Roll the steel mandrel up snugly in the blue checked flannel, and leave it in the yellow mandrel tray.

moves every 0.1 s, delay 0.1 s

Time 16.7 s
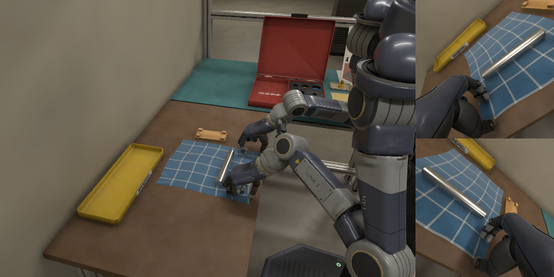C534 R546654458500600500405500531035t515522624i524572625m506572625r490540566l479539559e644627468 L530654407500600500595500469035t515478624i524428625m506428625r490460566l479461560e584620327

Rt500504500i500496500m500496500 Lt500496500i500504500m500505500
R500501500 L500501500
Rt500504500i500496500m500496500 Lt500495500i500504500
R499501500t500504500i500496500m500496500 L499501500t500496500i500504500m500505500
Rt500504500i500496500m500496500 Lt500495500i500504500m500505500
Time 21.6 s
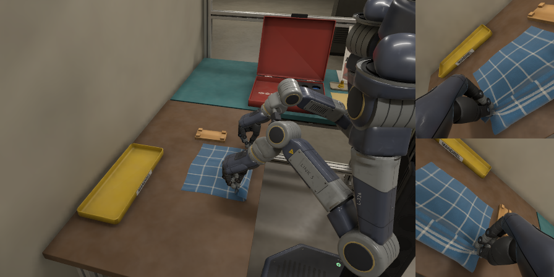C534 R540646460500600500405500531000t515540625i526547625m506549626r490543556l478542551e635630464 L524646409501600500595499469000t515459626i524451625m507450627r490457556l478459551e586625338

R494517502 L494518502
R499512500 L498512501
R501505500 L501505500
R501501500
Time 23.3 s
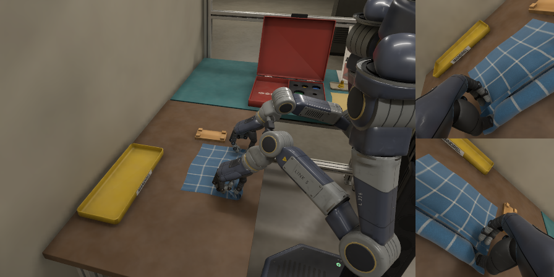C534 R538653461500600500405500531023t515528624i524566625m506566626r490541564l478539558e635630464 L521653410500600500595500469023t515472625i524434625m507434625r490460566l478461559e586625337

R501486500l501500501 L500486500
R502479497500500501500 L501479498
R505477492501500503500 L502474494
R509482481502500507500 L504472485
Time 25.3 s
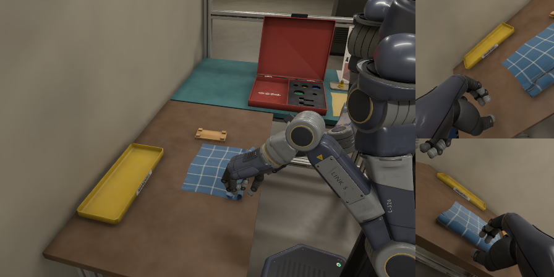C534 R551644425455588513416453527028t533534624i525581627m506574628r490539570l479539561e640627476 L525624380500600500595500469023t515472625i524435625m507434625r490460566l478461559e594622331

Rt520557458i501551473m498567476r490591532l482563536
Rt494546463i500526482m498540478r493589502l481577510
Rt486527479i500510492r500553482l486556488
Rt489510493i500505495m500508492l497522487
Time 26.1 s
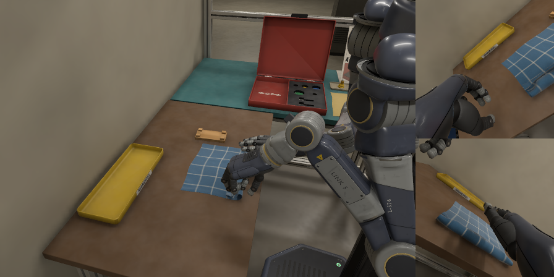C534 R550644426455588513416453527028t558603574i526641600m505650605r483642601l461620588e640627476 L525624380500600500595500469023t515472625i524435625m507434625r490460566l478461559e594622331

Rt515492498i500500499
Rt518490498l500501499
Rt518489497i500498502l500502497
Rt517488497
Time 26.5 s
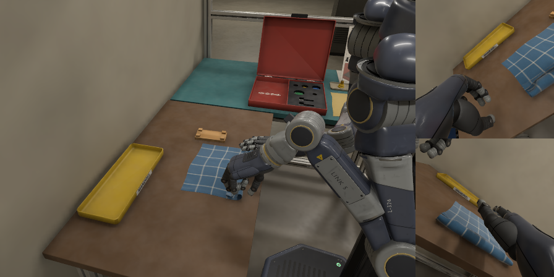C534 R550644426455588513416453527036t575593571i526641599m505648607r483641602l461622587e640627476 L525624380500600500595500469023t515472625i524435625m507434625r490460566l478461559e594622331

Rt516487496
Rt515487496i500499501l499503497
Rt512488496
Rt510489497l499502498
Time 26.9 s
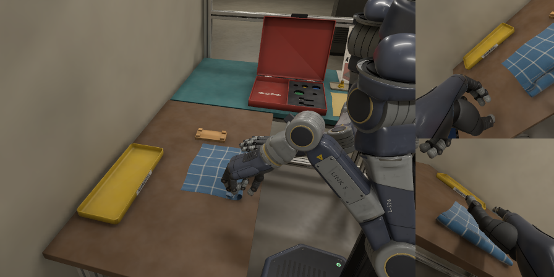C534 R550644426455588513416453527051t595578567i526640602m505648607r483641602l460623585e640627476 L525624380500600500595500469023t515472625i524435625m507434625r490460566l478461559e594622331

Rt506492499l500498502
Rt504494499l501498502
R501505500t503496499l500501498
R501514500t502496499l500503497
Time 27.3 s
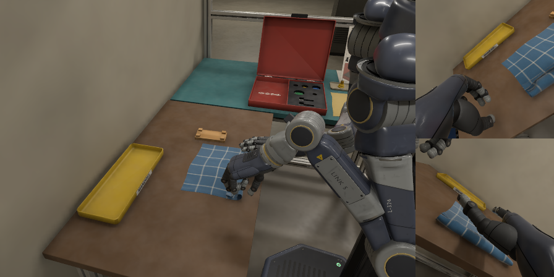C534 R550644425455588513416453527060t603568564i526639602m505648607r483641602l461621588e640627476 L525624380500600500595500469023t515472625i524435625m507434625r490460566l478461559e594622331

R502524500t502496499
R503533499501499500500t502496499l499502497
R502535499t503496499l499500500
R501531499t502496499l500499501
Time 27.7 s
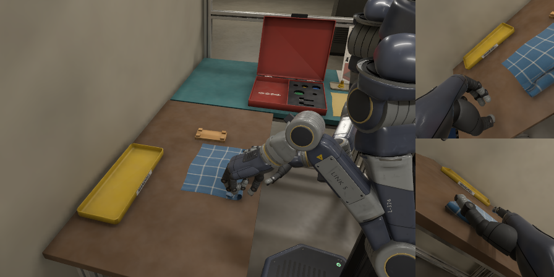C534 R551656425455588514416453526065t605563563i526639602m505648607r483641602l460624585e641627477 L525624380500600500595500469023t515472625i524435625m507434625r490460566l478461559e594622331

R501525500t502496499l501498502
R501520500t502497499
R496513501t502496499
R488508504t502496499r500498502
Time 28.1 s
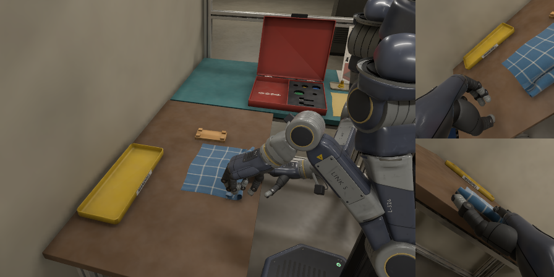C534 R551666425454588514416452526072t608559562i526642598m504650605r483643599l461622586e641627477 L525623380500600500595500469023t515472625i524435625m507434625r490460566l478461559e594622331

R479507507t502496499i500496504r500495506
R473506509t502496498i500493507r499494506
R471506509t502496498i500495506r499493507
R470507510t502496498i500497503r500496504l500497503
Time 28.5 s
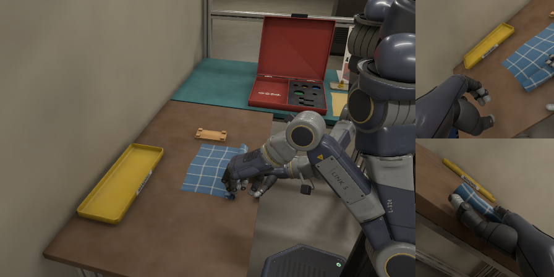C534 R540667428453587514417451525075t610554560i526641600m504648607r483641602l461624584e639628474 L526623380500600500595500469023t515472625i524435625m507434625r490460566l478461559e594622331

R470508510t503495498
R470508510t503496498i500496504r501500500l500497504
R470507510t502496498i500498502r500501499l500498503
R470507510t502497498i500499501l500499502
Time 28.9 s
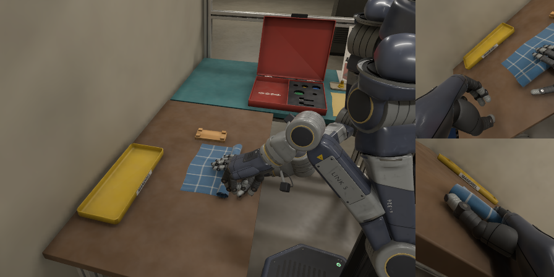C534 R527668432454588514416452525080t614549558i526640601m504648607r483639603l461623585e635629469 L525624380500600500595500469023t515472625i524435625m507434625r490460566l478461559e594622331

R473507509t502497497l500498502
R478507508t501498498l500497503
R486503506t501498498l500497503
R495495504t501497497
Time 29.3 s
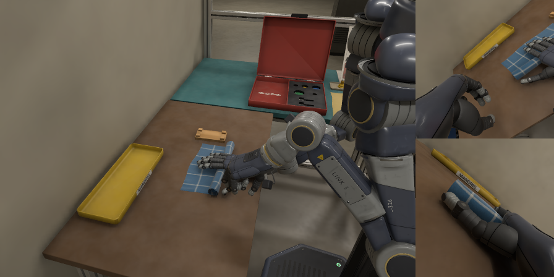C534 R516668435454588515416452525083t615546555i526639601m504648607r483640602l461622586e628630464 L526623380500600500595500469023t515472625i524435625m507434625r490460566l478461559e594622331

R505487500t502496497l500500501
R517480496t502496497
R529481492t502496497
R536487490t501497497l500501499
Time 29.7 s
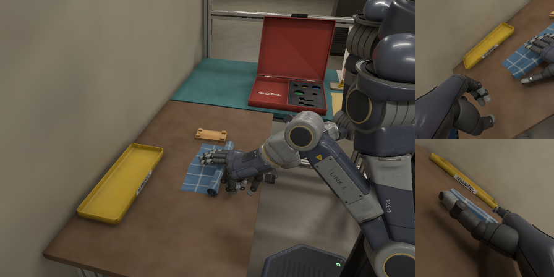C534 R520663434455588514416453526087t617542551i526639602m504648607r483640602l461622587e630630465 L525624380500600500595500469023t515472625i524435625m507434625r490460566l478461559e594622331

R534492491t501497497l500502498
R526495494t501497496
R516497496t502496496
R507499498t501496496
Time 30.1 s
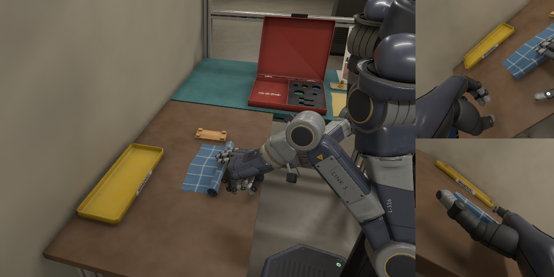C534 R533659431455588513416453526090t619538547i526639602m504648607r483640602l461623585e637629470 L525623380500600500595500469023t515472625i524435625m507434625r490460566l478461559e594622331

Rt501497496
Rt501496496
Rt502495495
Rt501497496
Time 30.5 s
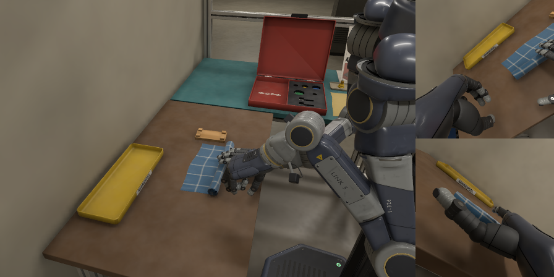C534 R534659430455588513416453526095t620533542i526639602m504648607r483640602l461623585e637629471 L525624380500600500595500469023t515472625i524435625m507434625r490460566l478461559e594622331

hold
Rt500500498
Rt500501498
hold
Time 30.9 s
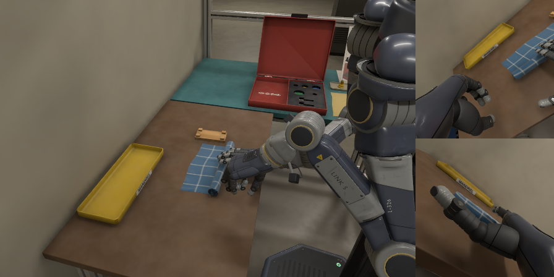C534 R534659430455588513416453526096t621531538i526639602m504648607r483640602l461623585e637629471 L525624380500600500595500469023t515472625i524435625m507434625r490460566l478461559e594622331

hold
R501507500499500500500t500500499
R501515500
R501517501
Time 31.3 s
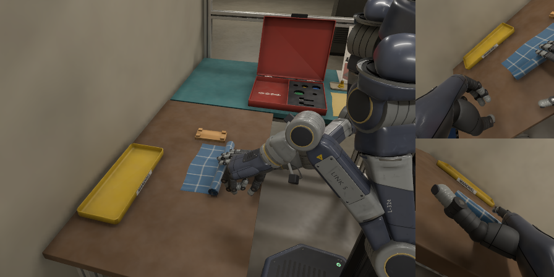C534 R534662430455588513416453526096t621532537i526639602m504648607r483640602l461623585e637629471 L525624380500600500595500469023t515472625i524435625m507434625r490460566l478461559e594622331

R499514501t500500499
R491510503i500499501
R482508506
R474508508
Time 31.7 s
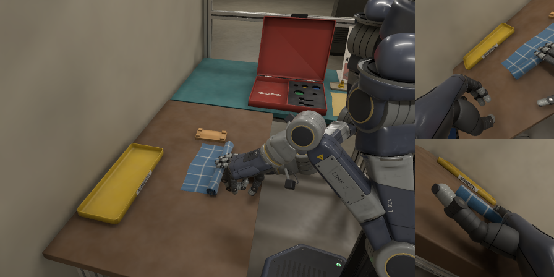C534 R530666431454588513416452526096t621532536i526642598m504649606r483644599l461623585e636629470 L526623380500600500595500469023t515472625i524435625m507434625r490460566l478461559e594622331

R470506509
R469506510
R469506509499500499500l499500500
R469506510l500499501
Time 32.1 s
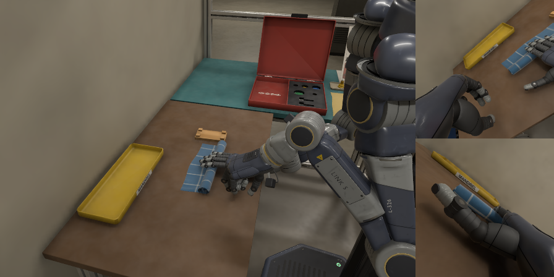C534 R517667435454588514416452526096t621532536i526640601m504648607r483641602l461626582e630630465 L525624380500600500595500469023t515472625i524435625m507434625r490460566l478461559e594622331

R468506510
R468506511l500497504
R469507511l500496504e479499486
R474506509499501499500
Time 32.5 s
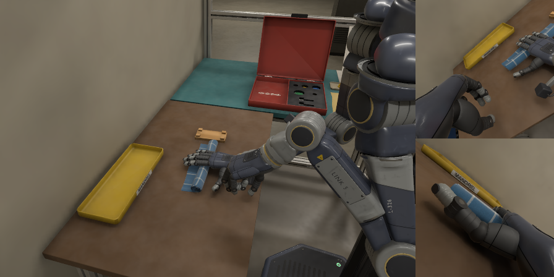C534 R502668439454588514416452526096t621532536i526640601m504648607r483641602l460625582e621630460 L525624380500600500595500469023t515472625i524435625m507434625r490460566l478461559e594622331

R481504506
R491496505l500499502
R500488502l500499502
R513482498l500500501
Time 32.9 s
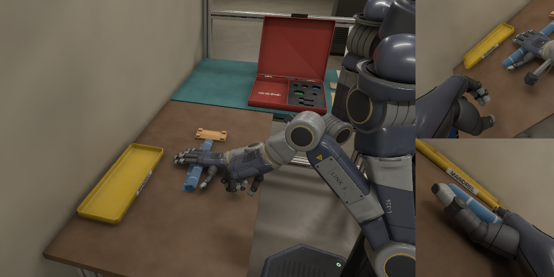C534 R495668441455588514416453527096t621532536i526639601m504648607r483641602l460622586e614630456 L525624380500600500595500469023t515472625i524435625m507434625r490460566l478461559e594622331

R526481494
R535485491
R538490490l500501499
R531494491500499500500l500501498
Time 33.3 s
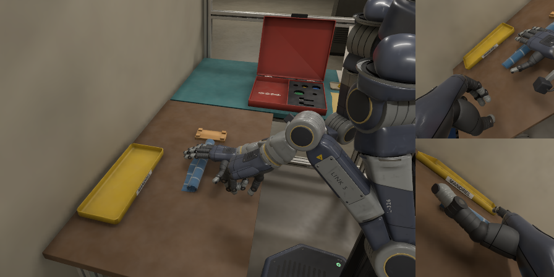C534 R507661438455588513416453527096t621532536i526639601m504648607r483641602l460622586e622630460 L525623380500600500595500469023t515472625i524435625m507434625r490460566l478461559e594622331

R521497494
R511499497l500502498
R504499500
hold
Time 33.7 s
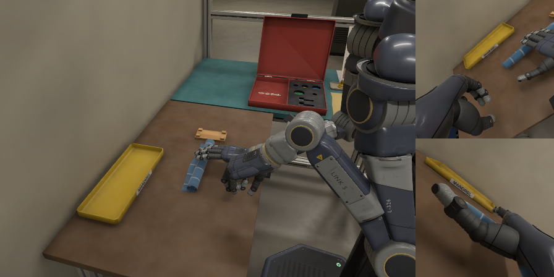C534 R515659436455588513416453526096t621532536i526639601m504648607r483641602l461622586e628630463 L525624380500600500595500469023t515472625i524435625m507434625r490460566l478461559e594622331

hold
R503507500500498500500 Lt500504500i500495500m500496500
R504515501500495500500 Lt500513500i500487500m500488500
R503517502 Li500487500m500487500
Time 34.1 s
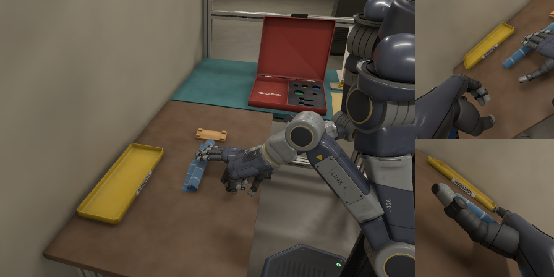C534 R515662436455588512415453524096t621532536i526639601m504648607r483641602l461624585e629630464 L525624380500600500595500469028t515474625i524432625m507432625r490460566l478461559e594622331

R500514501
R492509502500501500500
R484507504 L501500500
R478506506500502499500 Lt500501500
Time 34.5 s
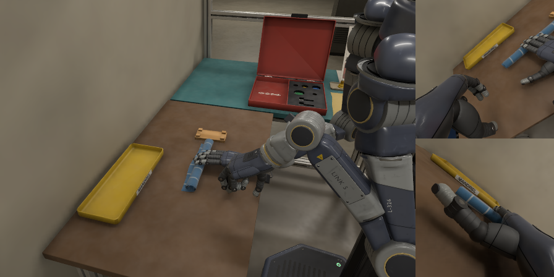C534 R513666436453588511415452523096t621532536i526642599m504648606r483643599l461624585e629630464 L526623380500600500595500469049t515485625i524421625m507420625r490460566l478461559e594622331

R474506506500503499500
R472506507
R472506507499502498500
R476506506499502498500
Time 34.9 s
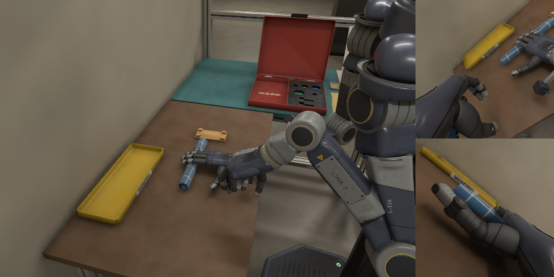C534 R501667439454588514416452525096t621532536i526640600m504648607r483642601l461625582e620630459 L526624380500600500595500469050t515486625i524421625m507420625r490460566l478461559e594622331

R483503505499502499500 L500500502
R492493503 L495501510
R499482502 L490502520
R504474505 L485504530500499500500
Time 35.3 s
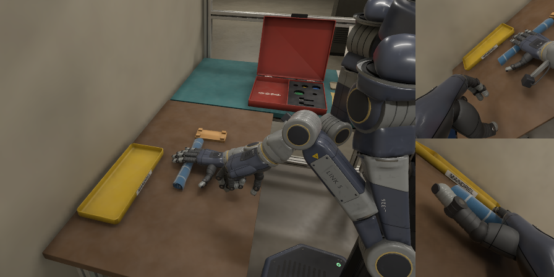C534 R494665441455588514416453527096t621532536i526639601m504648607r483641602l461624584e613629456 L523624383500600500595500469050t515486625i524421625m507420625r490460566l478461559e592623334

R508472510 L481505536
R514478518 L482505536500499501500
R521486526 L484505534e507502575
R526489531 L483505534499499501500e505495567
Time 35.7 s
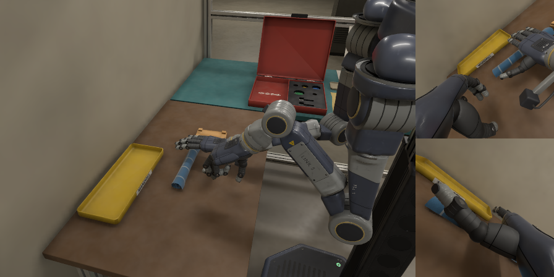C534 R499655447455588514416453527096t621532536i526639601m504648607r483641602l461624585e617630458 L516627398501600500596500471050t515486625i524421625m507420625r490460566l478461559e588630361

R529489535 L479505538e500490557
R530489538 L476505542500499501500
R530488540 L476506543
R531488540 L477507542500498501500
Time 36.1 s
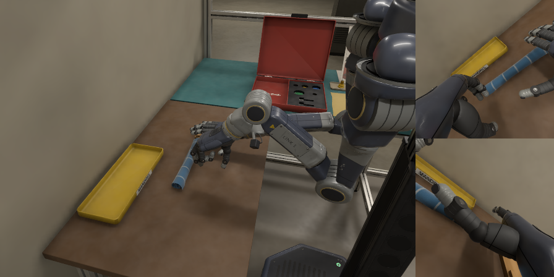C534 R512650463455588514416453527096t621532536i526639601m504648607r483641602l461624585e632630463 L506630416501600500596499472050t515486625i524421625m507420625r490460566l478461559e589626389

R532488539 L477507542
R531488539e531491509 L477507542501499501500
R531489539 L477508540501499501500
R531489538 L478511536501498501500
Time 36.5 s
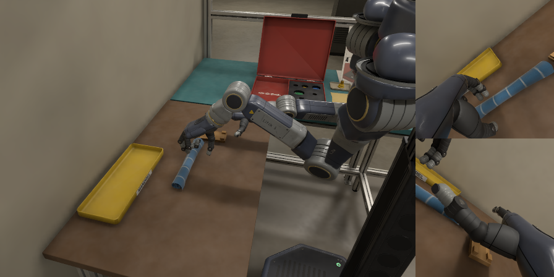C534 R526645480455588514416453527096t621532536i526639601m504648607r483641602l461624585e647627466 L496633435501600499596499474050t515486625i524421625m507420625r490460566l478461559e585620404

R530489538 L483517528
R528489534 L489522518501499501500
R522491525 L495524508
R514494516 L499520501501499500500e503503496
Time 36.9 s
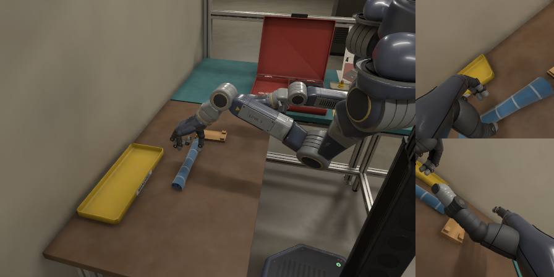C534 R539641496455588514416453527096t621532536i526639601m504648607r483641602l461624585e660621471 L489640447500600499597500475050t515486625i524421625m507420625r490460566l478461559e581616409

R507497507 L500511498
R502499501
hold
L501500498
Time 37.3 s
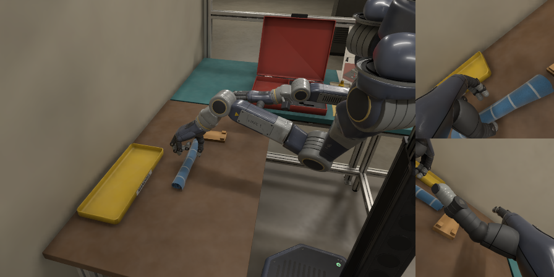C534 R542640500455588514416453527096t621532536i526639601m504648607r483641602l461624585e663618474 L489645447500600500597500476050t515486625i524421625m507420625r490460566l478461559e582616408

hold
hold
R501500498 L500499498
R500500498
hold
